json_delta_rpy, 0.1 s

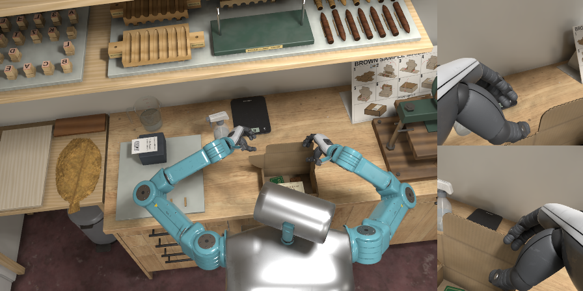R 437 -120 285, 12 45 -88, 99 1 14, 43, tips 15 18 125, 21 76 125, 4 76 125. L 483 80 296, 5 -64 -77, -100 -4 -4, 35, tips 15 -21 124, 21 -72 126, 4 -72 125. Base. Camera -391 107 1676, 53 6 -84, -1 -100 -8

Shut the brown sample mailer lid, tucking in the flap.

{"right": {"position": {"x": -0.4, "y": 22.6, "z": 6.4}, "rotation": {"roll": -3.0, "pitch": -1.0, "yaw": -0.2}}, "left": {"position": {"x": 4.1, "y": 19.2, "z": -13.7}, "rotation": {"roll": -2.1, "pitch": 0.2, "yaw": 0.1}}}
